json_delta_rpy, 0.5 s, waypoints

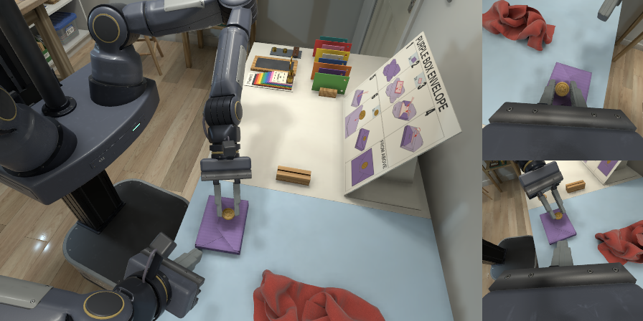R 543 -216 120, 3 77 -64, 100 -4 0, 0. L 536 -69 61, 35 -62 -70, -87 -49 0, 28. Base. Camera 715 -389 650, -28 60 -75, 90 43 1

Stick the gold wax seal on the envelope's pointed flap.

{"right": {"position": {"x": 0.0, "y": 0.0, "z": -0.1}}, "left": {"position": {"x": 3.4, "y": -5.7, "z": -19.0}, "rotation": {"roll": 0.0, "pitch": -0.1, "yaw": 0.1}, "grip": 0.18}}
